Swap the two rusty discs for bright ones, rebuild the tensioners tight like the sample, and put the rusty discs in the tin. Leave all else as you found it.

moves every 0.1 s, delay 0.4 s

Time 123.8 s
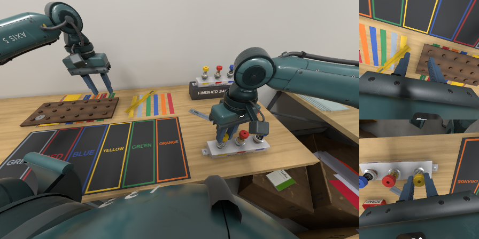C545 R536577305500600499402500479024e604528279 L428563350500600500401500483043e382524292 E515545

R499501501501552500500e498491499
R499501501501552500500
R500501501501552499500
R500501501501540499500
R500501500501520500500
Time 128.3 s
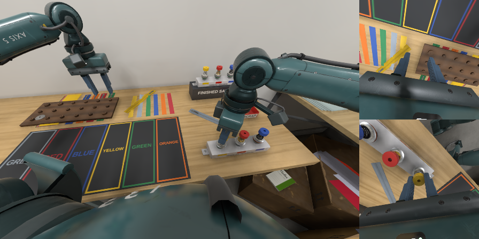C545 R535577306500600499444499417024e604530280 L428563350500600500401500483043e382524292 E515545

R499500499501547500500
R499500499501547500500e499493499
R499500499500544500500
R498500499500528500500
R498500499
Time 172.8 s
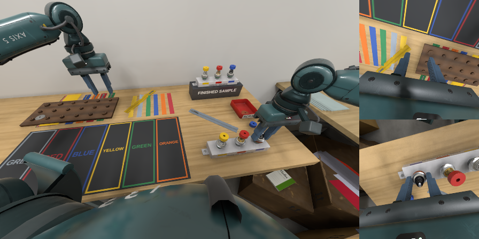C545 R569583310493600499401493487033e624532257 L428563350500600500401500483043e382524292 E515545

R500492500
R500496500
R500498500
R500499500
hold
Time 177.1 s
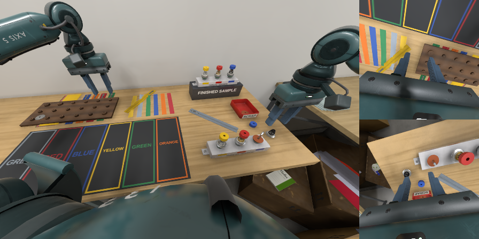C545 R577570314500600500401500487043e623527257 L428563350500600500401500483043e382524292 E515545

R499527499e502509499
R500518500e501505499
R500509500
hold
hold
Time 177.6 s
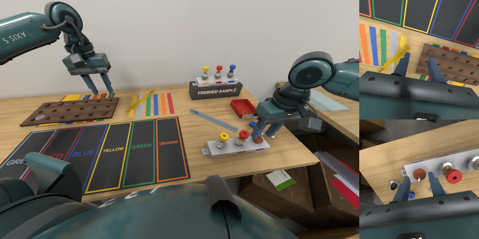C545 R569582310500600499401500488043e622530259 L428563350500600500401500483043e382524292 E515545

R500499500500500500460
R500500500500500500460
R500500500500500500462
hold
hold
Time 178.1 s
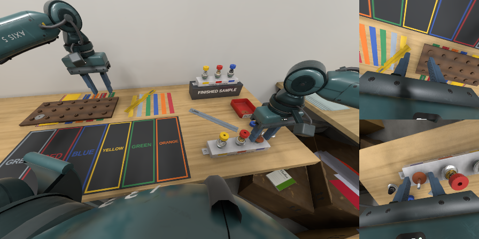C545 R569584310500600499401500487042e622531259 L428563350500600500401500483043e382524292 E515545

hold
R500494500
R500487500
R500476500
R500468501
R501470506
R502478512
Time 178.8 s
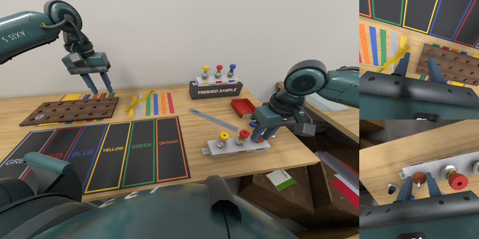C545 R569583310500600499401500488033e622530259 L428563350500600500401500483043e382524292 E515545

R503488522
R505495533
R507500543
R507501549e479497525
R507501551e474496528
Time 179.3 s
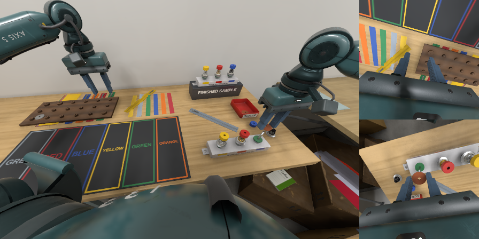C545 R570569313500600499401500487033e621525260 L428563350500600500401500483043e382524292 E515545

R508501552e471499528
R508502552e466501529
R508503550501500500500e461501530
R506509542
R505516533
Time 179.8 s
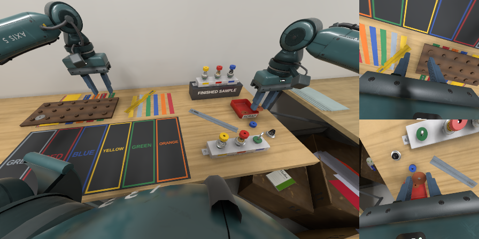C545 R574569336500600499401499487033e610525273 L428563350500600500401500483043e382524292 E515545

R504525522
R502530513500500500500
R501526507
R500517503
R500508500
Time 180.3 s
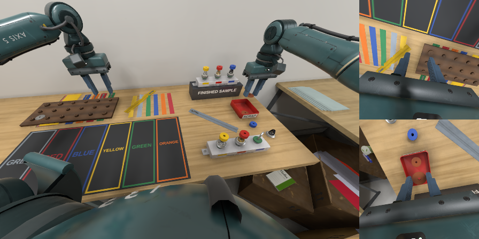C545 R578572360499600499401499488033e591527288 L428563350500600500401500483043e382524292 E515545

hold
hold
R501505500
R502511501
R501518501
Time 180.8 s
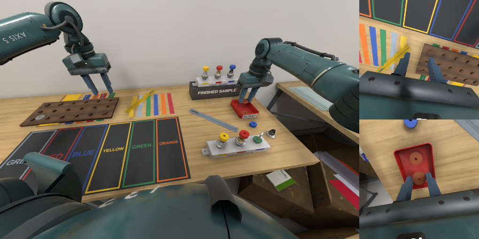C545 R578583364500600499401500487033e587533290 L428563350500600500401500483043e382524292 E515545

R500521500
R500518500
R500512500500500500510
R500505500500500500508
hold
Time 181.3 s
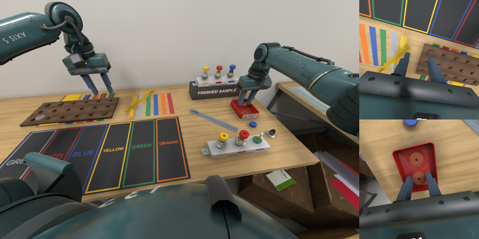C545 R579588364500600499401500488033e587535290 L428563350500600500401500483043e382524292 E515545

R500500500
hold
hold
R500495500 L495501500500497500500
R500488500 L487502500500493500500
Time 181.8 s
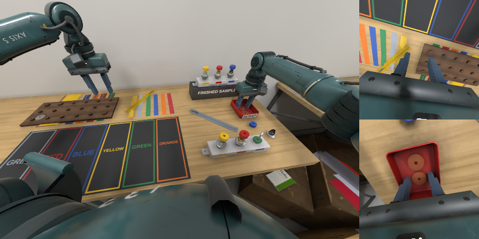C545 R579593364500600499401500488041e587538290 L428563350500600500401500483043e382524292 E515545

R500476500e500485498 L475504499500488500500
R500466500 L465505499500482500500
R500459500 L457507498500477500500
R501458499 L452508498500475500500
R505464495 L449508498500474500500
R510473491 L449508499500474500500
R519484484 L450508499500474500500
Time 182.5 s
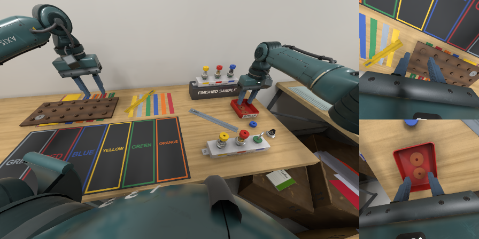C545 R579584364500600500401500488041e587532290 L418565350500600500406500465043e379527288 E515545

R527491478e536493479 L450508498500474500500
R534494473 L449508498500474500500
R537496469500500500500 L449508499500474501500
R538497468 L449508499500474501500
R539496468 L450508498500474500500
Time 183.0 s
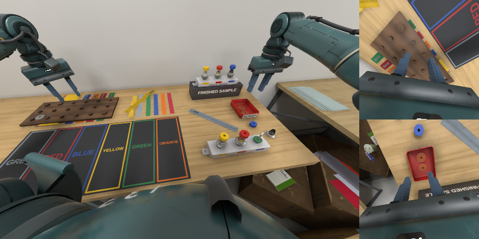C545 R583567360500600500401500487041e592525287 L391569349501600500434501425043e374534278 E515545

R538496468 L450508498500474500500
R538496468e526499468 L452508499500475501500
R539496468e523498467 L461511500500479501500
R538496468 L471514500500483500500
R534497471 L482516501500490500500
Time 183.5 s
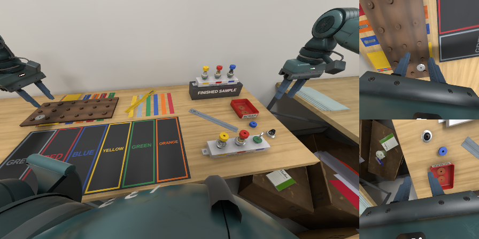C545 R603565343500600500401500488041e612524271 L363573348501600500478500403043e373536276 E515545

R528498476 L491516501
R520498483 L497512501
R512499489 L499507500
R506500495 L500504501
hold
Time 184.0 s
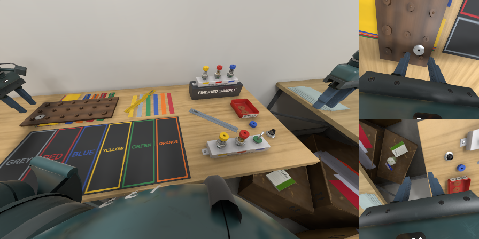C545 R621563326500600500401500487041e625525253 L344579347501600500512500401043e374535280 E515545

hold
hold
L502505499
L504511499
L504517499
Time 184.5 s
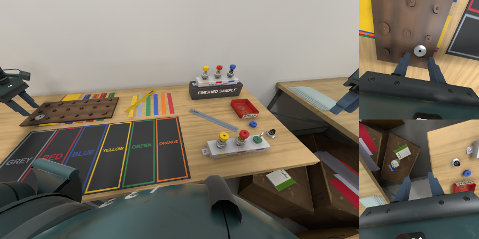C545 R629562320500600500401500487041e627526248 L343584348500600500513500401043e374535280 E515545

L502520500
L501516500
L500510500
hold
hold
hold
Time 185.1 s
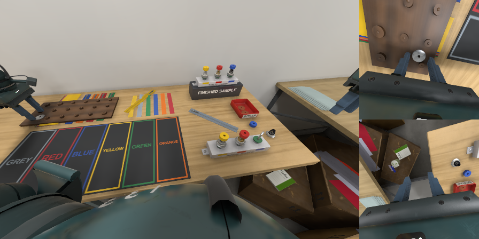C545 R629562320500600500401500487041e627526248 L344591347500600500513500401043e374537278 E515545

hold
L500500500500500500460
L500500500500500500460
L500500501501500500460
hold
hold
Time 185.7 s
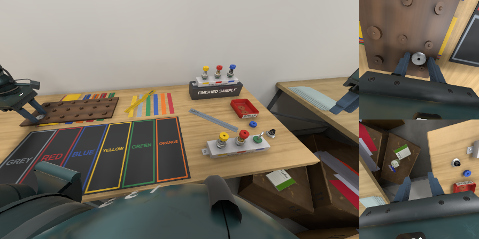C545 R629562320500600500401500487041e627526248 L344593347500600500513500401043e373537278 E515545

hold
L500494500
L501488500
L505481499500501500500
L511477498499502500500
L522480496499505500500
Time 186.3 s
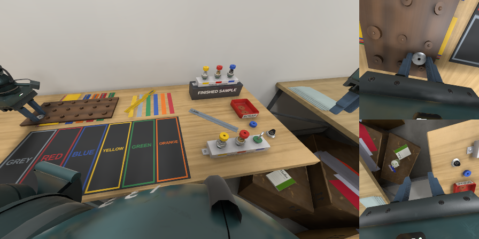C545 R629562320500600500401500487041e627526248 L344593348500600500513500401033e373537278 E515545

L533488494500508500500
L543493493500510500500
L550495492500511500500
L553496491499511500500
L553496492499511499500
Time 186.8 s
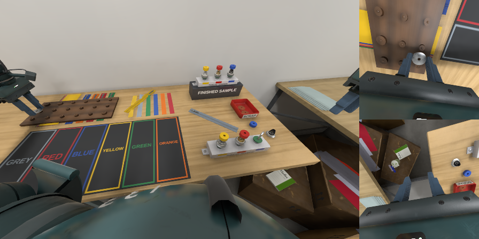C545 R629562320500600500401500487041e627526248 L352583346500600500507500400033e373537275 E515545

L552496492500512499500
L552496492500512499500
L553496491499512499500
L554497492499512499500
L553496492500511499500
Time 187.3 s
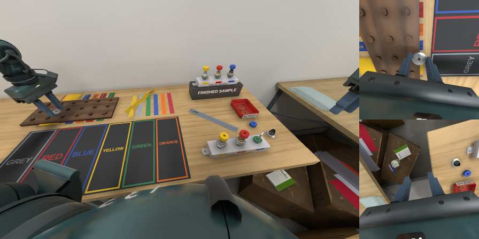C545 R629562320500600500401500487041e627526248 L376580342499600500489500401033e370540269 E515545

L552496492500511500500
L552496492500512500500
L553496492499512499500
Re499500500 L552496491499511499500e510486525
L551496492500511500500
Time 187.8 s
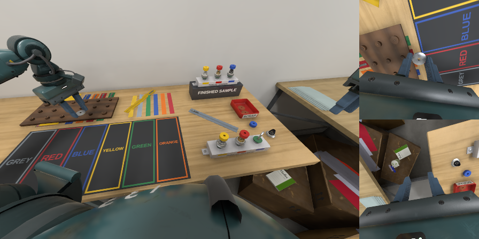C545 R629562320500600500401500487041e627526248 L407578337500600500466500406033e371538271 E515545

L551494492501511500500
L552496491500512499500
L552496492500512499500
L552496493499511500500
L552495493500511500500e531480533
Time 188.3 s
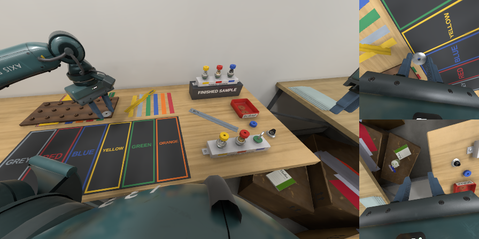C545 R629562320500600500401500487041e627525248 L435575333499600500446500416033e376532284 E515545

L551495492500511499500e534480530
L551496492500511499500
R500500500 L551496493500511500500
L552496492500512500500
L552495492500512500500
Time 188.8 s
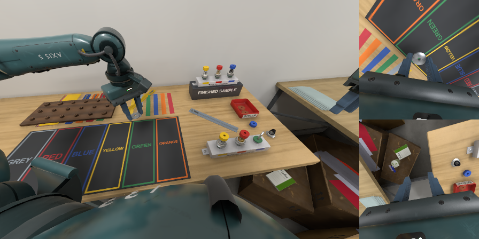C545 R629562320500600500401500487041e627525248 L464573328500600500429500430033e391522302 E515545

L551496492500511499500e548488518
L551496493500511499500e549489514
L551495493500512500500e550492511
L552495493500512500500e551494508
L552495492501511499500
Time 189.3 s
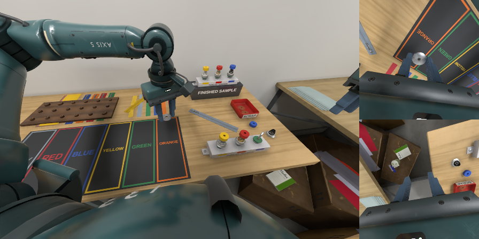C545 R629562320500600500401500487041e627525248 L493571323499600500415499447033e415515317 E515545

L552496492501511499500
L552496493500512500500
L552496493500512500500
L551497493500510499500
L552497493501509499500
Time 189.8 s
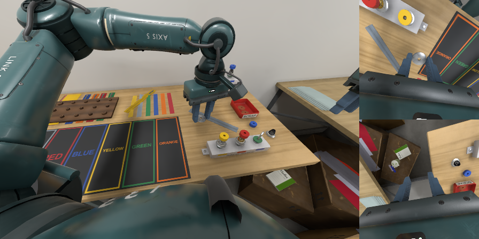C545 R629562320500600500401500487041e627525248 L521568318500600500406500466033e443510322 E515545

L552498493501506499500
L550500493
L543501494
L535503495
L523507498
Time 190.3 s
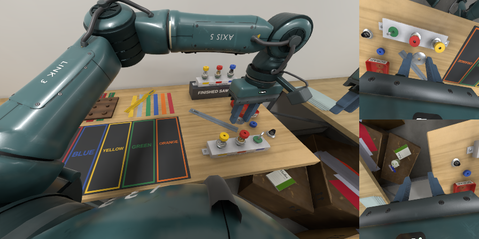C545 R629562320500600500401500487041e627525248 L550566314500600500401500485033e472512318 E515545

L512511500
L505510501
L501507501
L500504500
L500502500
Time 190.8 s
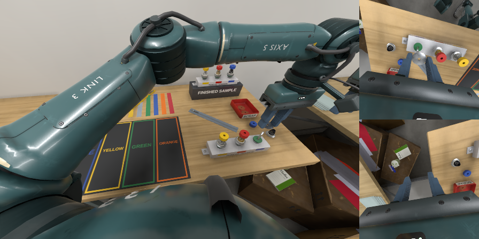C545 R629562320500600500401500487041e627525248 L568569310500600500401500486033e492516308 E515545

hold
hold
L499504499
L499508499
L500509500
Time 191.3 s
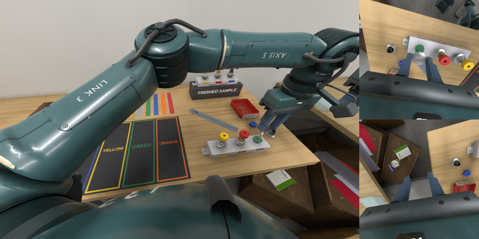C545 R629562320500600500401500487041e627525248 L569572311500600500401500486033e493518308 E515545

L500508500
L500507500
L500505500
hold
L500501500
hold
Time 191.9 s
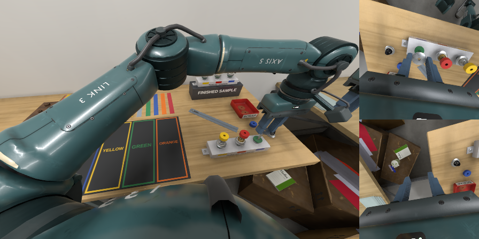C545 R629562320500600500401500487041e627525248 L569575310500600500401500486033e493519308 E515545

hold
L500501500500500499500
L500503500500500497500e494498504
L499504500501500494500e488496508
L499503500501500493500
L499503500501500495500
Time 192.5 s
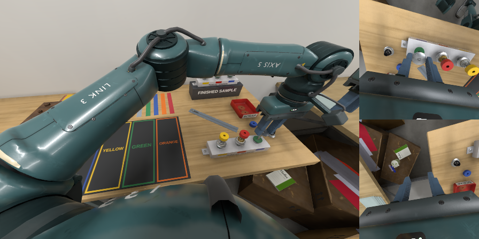C545 R629562320500600500401500487041e627525248 L569577310500600500401500486033e493520308 E515545

L499504500
L499505500
L499506500
hold
hold
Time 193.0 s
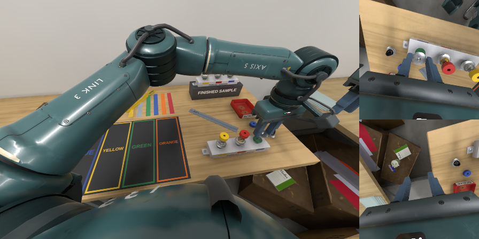C545 R629562320500600500401500487041e627525248 L569578310510599502402510486033e488519312 E515545

hold
L499504500499500504500
L500508500499500507500
L500511500499500507500
L500511500499500505500
L500509500
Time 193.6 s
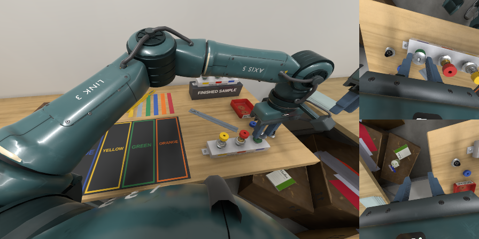C545 R629562320500600500401500487041e627525248 L569580310510599502402510486033e488520312 E515545

L500507500500500501510
hold
hold
hold
hold
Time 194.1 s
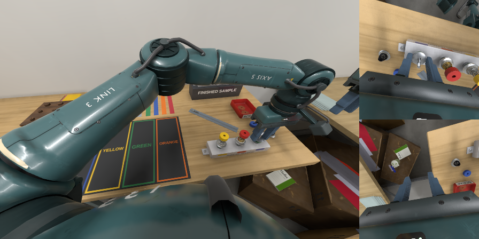C545 R629562320500600500401500487041e627525248 L569585310500600500401500486033e493523309 E515545

hold
L500494500
L500487500
L500476500
R499500500500500500503 L500467500
R495500500 L496465501
R489501501 L490470502
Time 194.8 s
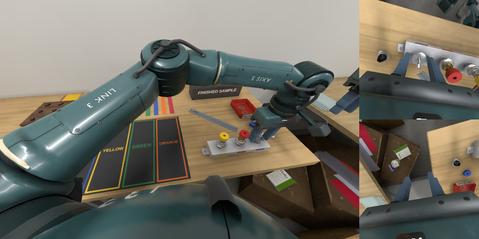C545 R629562320500600500401500487041e627525248 L569586310500600500401500486043e494523309 E515545

R478502502 L480480505
R467503503 L471489508
R458504503 L461495511
R454505503 L453497512
R454507503 L450499513
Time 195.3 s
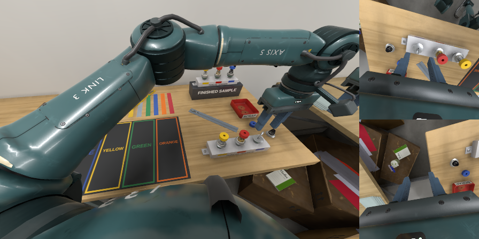C545 R626562320500600500401500488044e627525248 L567569311500600500401500486043e491516309 E515545

R457510503500500500500e494499512 L450499513e451495514
R466517502 L450499514499499501500e451495510
R476524501 L449499514
R486530501 L450499513
R493532501 L450499513
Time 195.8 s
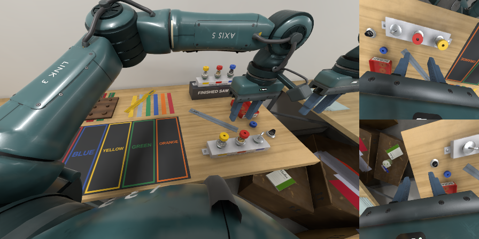C545 R605565322500600500401500487044e625526253 L545566317501600500401501486043e470512319 E515545

R497526501 L450499513
R499518500 L450499514
R500511500 L451499514500499500500e454503491
R501506500 L451499513
L450498513
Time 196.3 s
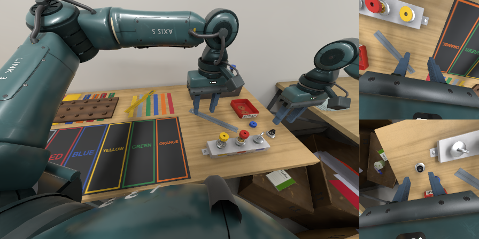C545 R593576323500600499401500488044e624530256 L521565324500600500401500485043e442512323 E515545

R500501500 L450499514
L450499514
L450499513
L451499513e466507478
L451499514
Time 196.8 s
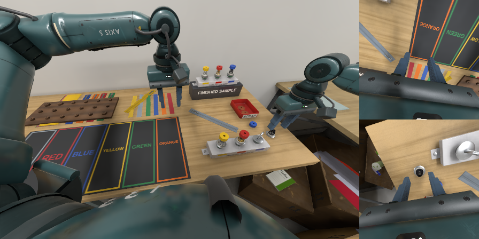C545 R592584323500600499401500488044e624533256 L491565332501600500401501484043e416515318 E515545

L451499514
R500500500 L450499513
L450499513500499500500
L452499514
L456499513
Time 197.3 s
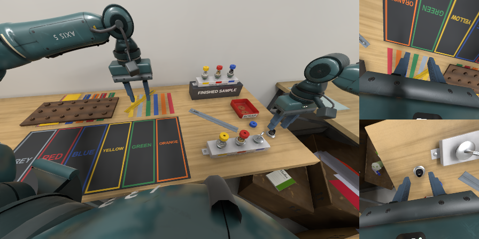C545 R592584323500600499401500488044e624533256 L466564339501600500401500484043e396520307 E515545

L461499511
L472499508
L483499504
L493500502
hold
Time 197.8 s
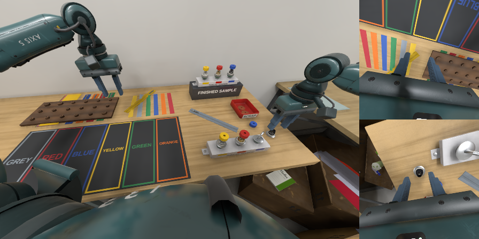C545 R592584323500600499401500488044e624533256 L437563348501600500401501483043e385527296 E515545

hold
hold
hold
R500506500
R500512500
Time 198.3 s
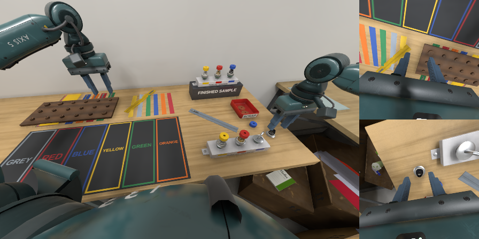C545 R592584323500600499401500488044e624533256 L428563350500600500401500483043e382528293 E515545

R500519500
R499523501e500504500
R499519500e500504500 Le500496499
R500511500
hold
hold
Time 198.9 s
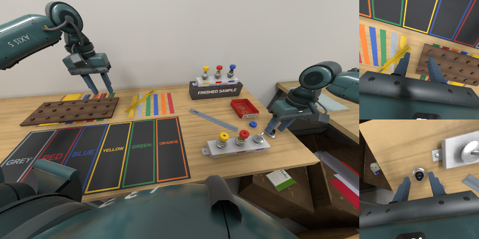C545 R592589323500600499401500488044e624535257 L428563350500600500401500483043e382528293 E515545

R500500501501500500460
R500500501501500500460
R500500500500500500460
R500500499499500500465
hold
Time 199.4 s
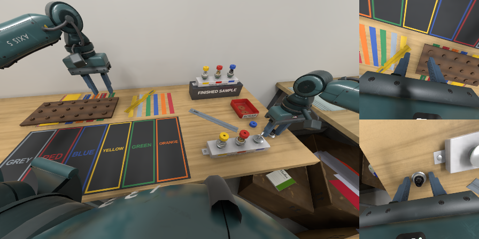C545 R592595323500600499401500488044e624536257 L428563350500600500401500483043e382527293 E515545

hold
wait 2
R500496500
R500491500
R500481501
R500472500
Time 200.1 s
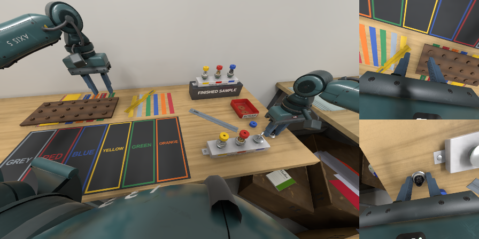C545 R592595323500600499401500488033e624536257 L428563350500600500401500483043e382527293 E515545

R500464500
R499460499
R495463498e498483500
R490470495
R484479491
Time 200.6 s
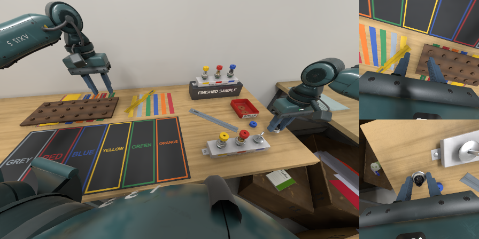C545 R592585323500600500401500487033e624534257 L428563350500600500401500483043e382527293 E515545

R479486488
R472492484
R467497481
R468500482500500500500
R474501486
